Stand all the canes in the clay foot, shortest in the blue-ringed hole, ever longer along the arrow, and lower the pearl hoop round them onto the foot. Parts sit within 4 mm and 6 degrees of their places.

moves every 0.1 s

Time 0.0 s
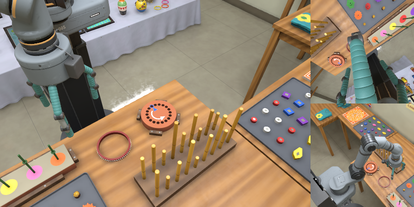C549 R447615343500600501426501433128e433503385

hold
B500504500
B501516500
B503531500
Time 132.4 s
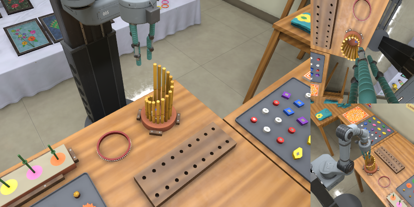C549 R488615400500600500402500480034e454500424

R502505492500503500500
R502506489500504500500
R502508487500505500500
R502510484500506500500e514504488
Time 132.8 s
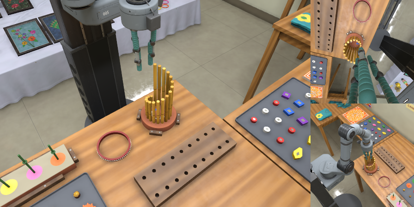C549 R489618395500600500401500486034e457501420

R502512481500507500500e517504486
R502515479500508500500e517506483
R501516478499509500500e516508481
R498518476499510500500e515509479
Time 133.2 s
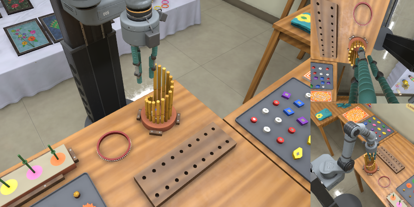C549 R490624387500600501400500498034e465504412

R496519475499511500500e515510477
R494521475499512500500e514512476
R493523476499512500500e512514475
R490525477499512500500e509516474
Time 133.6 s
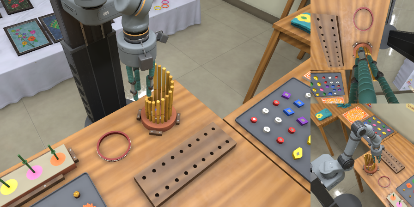C549 R488633376500600501401500515034e471509401

R486526478499513500500e507516473
R484526481499514500500e504517474
R482527484499514500500e501519475
R480528487499513501500e498520477
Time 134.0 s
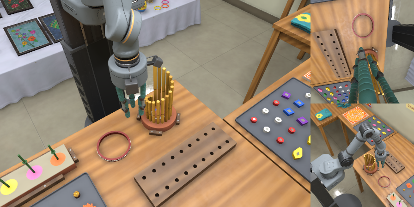C549 R481645368500600501406500535034e472517389

R478528489499513501500e495521479
R477528493499513500500e493522481
R477528497499513500500e490522483
R477527500499513500500e487522485
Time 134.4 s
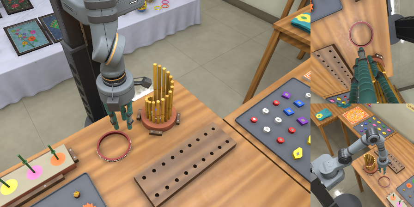C549 R472658365500600501415500553034e469527381

R476526502499512500500e487522488
R477525505500512501500
R479524508500511501500
R480522510499510500500
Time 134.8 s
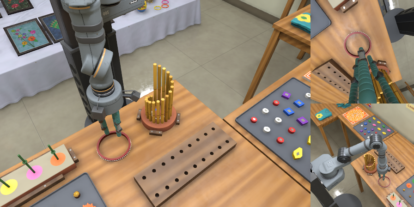C549 R462669367500600501426499567034e462536375

R482520511499509500500
R484518511500508500500
R486516511500507500500
R489514510500507500500
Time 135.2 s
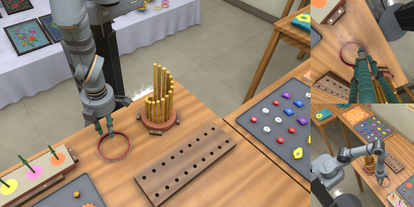C549 R455677371500600500434500575034e455544372

R491512509500506501500
R493509507500504501500
R495506505
R497503504500502500500
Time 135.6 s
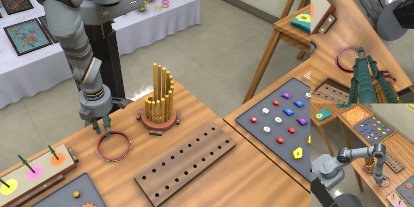C549 R452681375500600500439500580034e451548371

hold
hold
hold
R501505499
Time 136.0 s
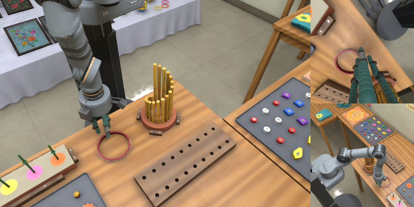C549 R452681375500600500440500580034e451548371

R501510499
R501511499500499500500
R500509499
R500506499
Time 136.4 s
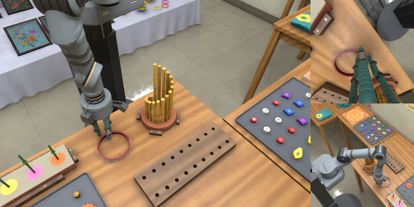C549 R452685375500600500440500580034e451552370

hold
hold
R500499500500500500474
hold
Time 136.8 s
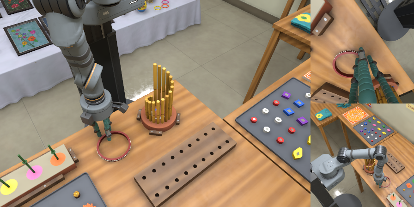C549 R452686375500600500440500580033e451553370

hold
hold
hold
hold
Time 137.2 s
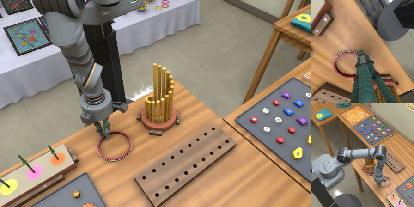C549 R452686375500600500440500580014e451553370

hold
hold
R501498500
R502488499
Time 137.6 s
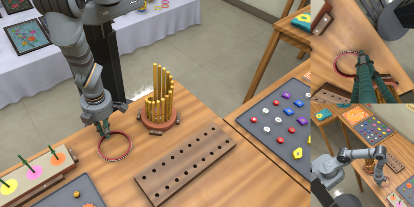C549 R452685375500600500440500580013e451553370

R506478496
R517476488
R529481479
R538489471500500500500
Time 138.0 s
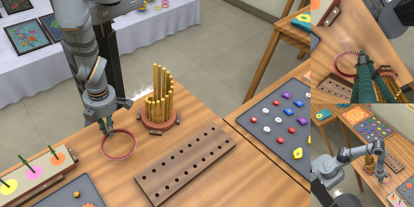C549 R459676370500600500440500580013e459544372

R541496468
R541499468
R542499467
R543499468
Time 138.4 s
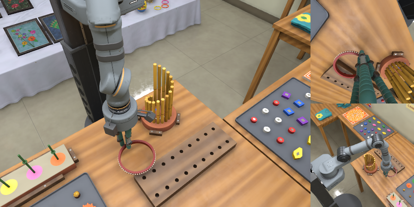C549 R476675356499600501440499580013e474545374

R539501472
R527505479
R515508488
R506506495
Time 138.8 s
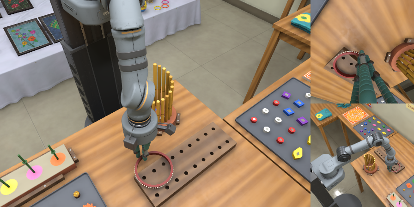C549 R489677347499600501440499580013e482551374

hold
hold
hold
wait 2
R499500500
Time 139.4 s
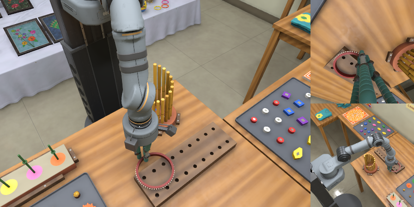C549 R489678346500600500440500580013e482552373

hold
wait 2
R500502500
R500503500
hold
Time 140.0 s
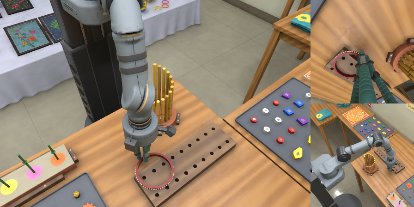C549 R489679346500600500440500580013e482552373

hold
hold
R500500500500500500512
hold
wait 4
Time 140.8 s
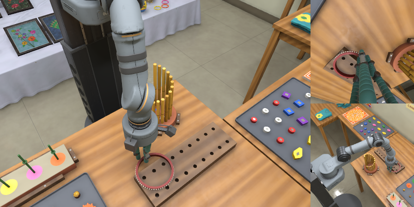C549 R489679346500600500440500580022e482552373

hold
hold
R499496500500500498511
R499489500501500495500
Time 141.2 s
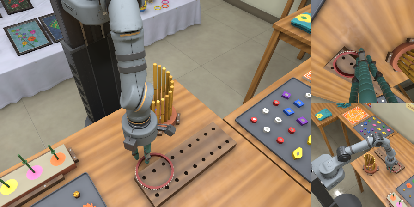C549 R489677346502600500440501580032e481552373

R497487501501500490500
R496490503502500485500
R494494502500500483500
R494497501498500482500
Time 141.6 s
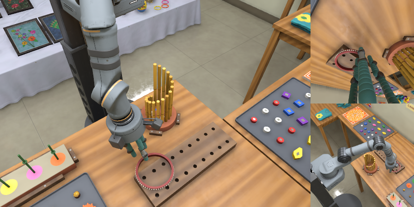C549 R487673347523597500442513580036e470547371

R495500502495501482500
R496501503493501483500
R496502504490501484500
R496503504488501486500
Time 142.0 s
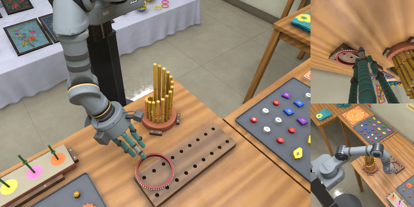C549 R486674348546588489449536578036e457552374

R497503504486502488500
R497504504485503489500
R498504504484503490500
R498505503483503491500
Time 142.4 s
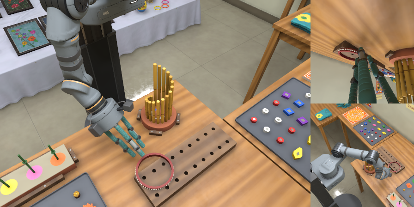C549 R485675350558575468461561569036e448561384

R499505503483503492500
R500505504483504493500
R500505503483504494500
R501505502483504494500
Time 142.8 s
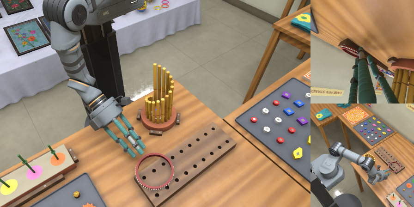C549 R485678351562557447472580553036e442574394

R501506501483505494500
R502506501483505495500
R502505501483505495500
R503505499483505495500
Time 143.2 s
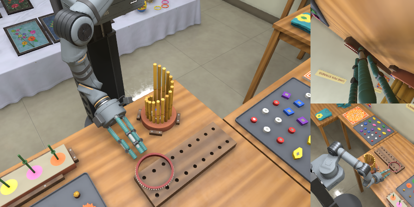C549 R485680351561537430482593533036e440591402

R503505498484505495500
R504504499487505496500
R503503499491503498500
R501502500495502499500
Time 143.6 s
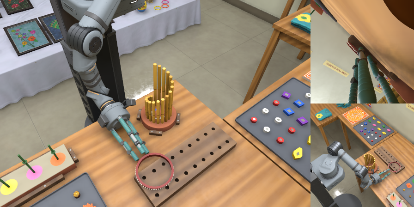C549 R487681350559521422487598517036e444606409

hold
R500500500
hold
hold
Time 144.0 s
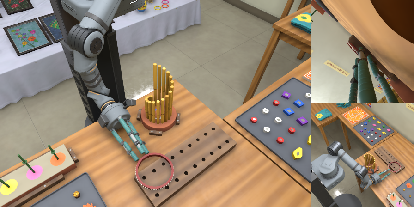C549 R487681350558520421488598516036e444607410

R503500496
R505499492
R505500491
R505501493
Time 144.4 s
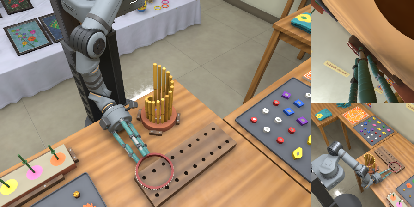C549 R488681347558520421488598517036e446607408

R503500496
R501497499
R500493500
R500489499
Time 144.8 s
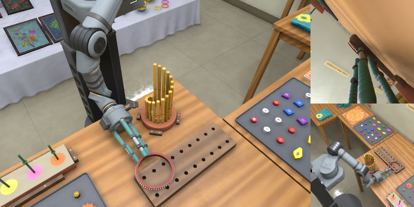C549 R489679347558521421488598517036e447606407

R501487499
R501488499
R500493500
R500497500
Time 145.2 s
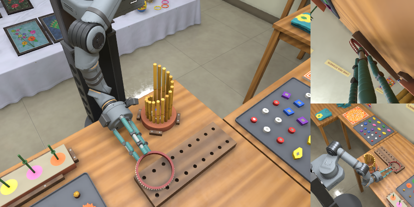C549 R489676347558521421488598517036e447601406

hold
R500500500500499500477
hold
R500500500500500500500
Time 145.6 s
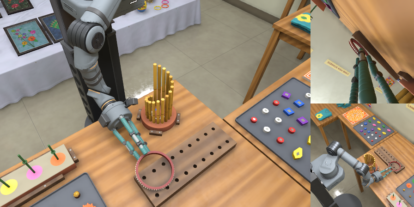C549 R489675346559521422488598517026e447601406

hold
hold
hold
hold
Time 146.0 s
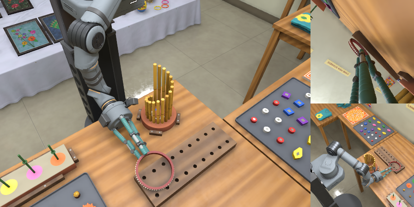C549 R489675346559521422488598517021e447601406

hold
R500500500499500500500
R499498500496500497490
R499495501493500494500
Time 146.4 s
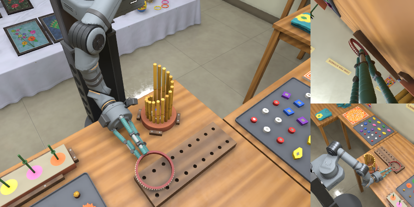C549 R489675346559516421491599513021e447603407

R499495502491500493500
R499495502492500494500
R500497501495500497500
hold
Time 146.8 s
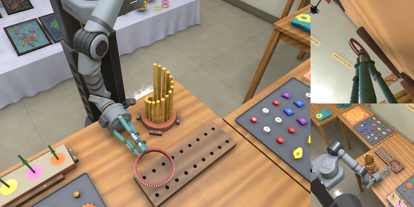C549 R489673347560504420497600503021e447611411

hold
hold
R498488506499496498500
R497474512499491497500
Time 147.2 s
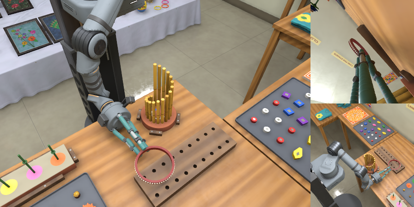C549 R488670349563503422499600503021e446610411

R495462517499487497500
R495456520499485498500
R495454520499484499500
R496453521500483499500
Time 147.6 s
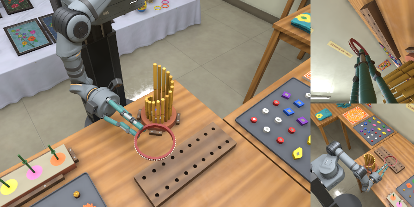C549 R486651357577502437499600503021e436594411

R496453521500483499500
R496453522499483499500
R497456525499482499500
R498461528499481499500
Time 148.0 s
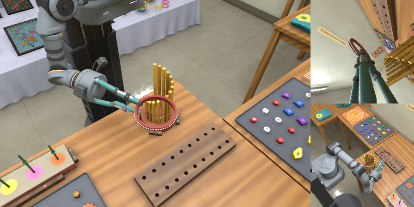C549 R485632367591502458498600502021e431576411

R499469535500482499500
R499478542500482499500
R500488549500482499500
R501497551500483499500
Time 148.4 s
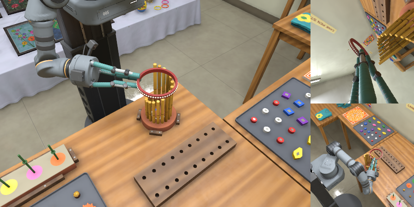C549 R485624385598502481498600502021e428567413

R502502545500486499500
R502503535500489499500
R501501520
R500500507500497500500
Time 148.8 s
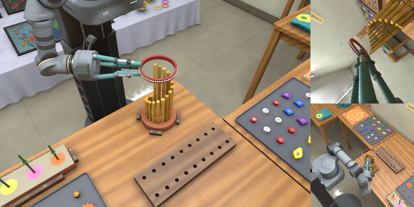C549 R485625397600501493499600502021e425568414

hold
Re495499492
Re496499495
hold
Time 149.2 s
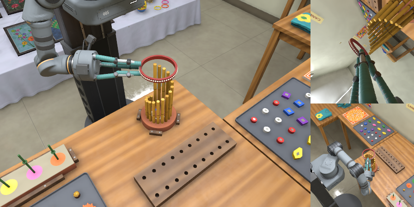C549 R485625397600502494499600502021e425567413

hold
R502504499499500499500
R502508497499500498500
R501513497
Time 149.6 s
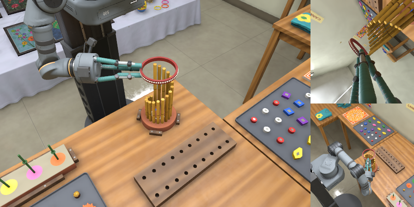C549 R486627396600500495500600501021e425570412

R501518499
R501518500
R501516500499501501500
R501515499
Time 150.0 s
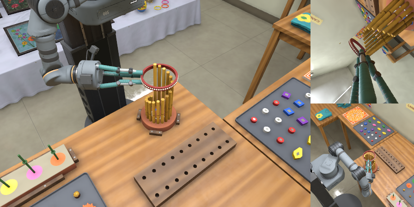C549 R486635396600500494500600500021e424577411

R500516499
R500520499
R499523499
R499525499
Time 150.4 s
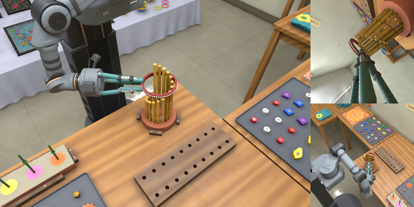C549 R486644396600499494501600500021e424585410

R499525500
R499525500
R499525500
R500525501
